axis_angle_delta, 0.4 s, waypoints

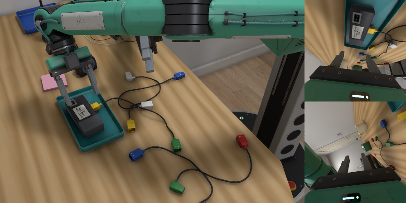R 520 104 1013, 23 96 -18, -24 -13 -96, 38. L 696 67 917, -14 56 -81, -97 -23 1, 70. Camera 732 747 1536, -23 -68 -70, -95 33 0

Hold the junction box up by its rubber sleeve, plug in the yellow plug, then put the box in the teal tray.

right position: 0.0 0.0 0.0; rotation: -0.67 0.72 0.19 0.5
left position: 0.1 -0.2 0.5; rotation: 0.76 -0.40 0.51 0.1
